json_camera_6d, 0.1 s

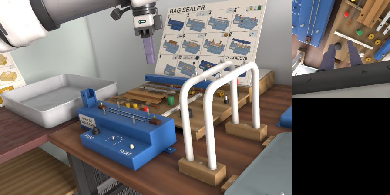R 14 -112 769, 15 93 33, 13 -35 93, 28. Base. Camera 328, -15 -93 -33
{"arm": {"position": [0.014, -0.112, 0.769], "rotation": [-0.979, 0.100, 0.178, 0.133, -0.351, 0.927], "gripper": 0.028}, "base": [0.000, 0.000, 0.000]}

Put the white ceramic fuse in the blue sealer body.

{"arm": {"position": [0.068, -0.103, 0.774], "rotation": [-0.949, 0.049, 0.310, 0.272, -0.366, 0.890], "gripper": 0.028}, "base": [0.000, 0.000, 0.000]}
